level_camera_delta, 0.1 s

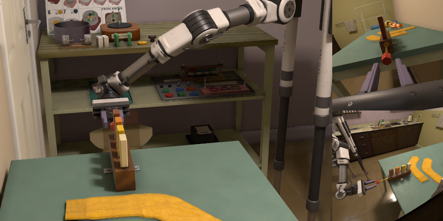R -161 572 1402, 17 9 -98, -99 0 -17, 34. Base. Camera 1445, -1 36 93, 100 2 0

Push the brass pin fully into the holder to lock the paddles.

R500500503500500500466 B500500500
